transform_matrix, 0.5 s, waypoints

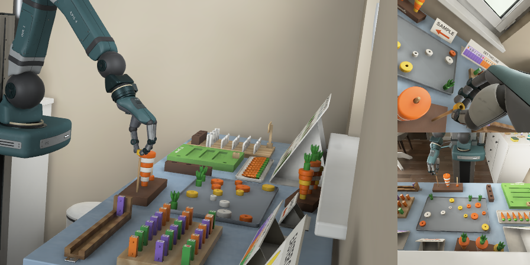R 492 -171 142, 0 0 -100, 92 -39 0, 10, tips 15 35 124, 24 58 125, 6 61 125. Base. Camera 1016 -1806 515, -22 96 -18, 97 24 10
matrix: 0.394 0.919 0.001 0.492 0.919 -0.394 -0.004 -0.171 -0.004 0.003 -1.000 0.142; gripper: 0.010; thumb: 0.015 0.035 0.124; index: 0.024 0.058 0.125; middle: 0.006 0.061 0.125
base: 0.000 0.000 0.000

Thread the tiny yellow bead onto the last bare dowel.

matrix: 0.391 0.920 0.000 0.492 0.920 -0.391 -0.004 -0.171 -0.003 0.001 -1.000 0.136; gripper: 0.000; thumb: 0.015 0.042 0.122; index: 0.023 0.054 0.123; middle: 0.006 0.057 0.123
